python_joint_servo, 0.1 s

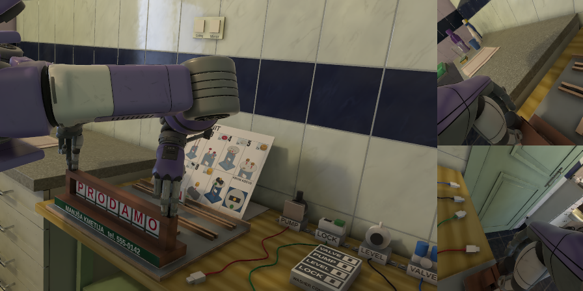R joints 128 35 -113 98 111 -107 -159, 427 -200 142, -1 1 -100, -78 -63 0, 35, tips 15 21 124, 24 72 125, 6 71 125, -10 40 66. L joints 128 43 -111 129 70 -107 151, 426 203 142, 1 -1 -100, -39 -92 0, 34, tips 15 -22 124, 24 -72 125, 6 -71 125, -10 -40 66. Torso joints 415. Base. Camera -95 -699 446, 79 58 -21, 61 -79 11
right.servo_j([2.241, 0.610, -1.964, 1.704, 1.933, -1.876, -2.782])
right.gripper.move(0.035)
right.move_thumb(0.015, 0.021, 0.124)
right.move_index(0.024, 0.072, 0.125)
right.move_middle(0.006, 0.071, 0.125)
right.move_ring(-0.010, 0.040, 0.066)
left.servo_j([2.238, 0.757, -1.934, 2.244, 1.218, -1.866, 2.640])
left.gripper.move(0.034)
left.move_thumb(0.015, -0.022, 0.124)
left.move_index(0.024, -0.072, 0.125)
left.move_middle(0.006, -0.071, 0.125)
left.move_ring(-0.010, -0.040, 0.066)
torso.move(0.415)
base.move(0.000, 0.000, 0.000)

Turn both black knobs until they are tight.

right.servo_j([2.253, 0.594, -1.984, 1.779, 1.833, -1.882, -2.907])
right.move_thumb(0.015, 0.022, 0.124)
right.move_middle(0.006, 0.070, 0.125)
left.servo_j([2.305, 0.671, -2.023, 2.135, 1.396, -1.838, 2.835])
left.move_index(0.024, -0.071, 0.125)
torso.move(0.418)
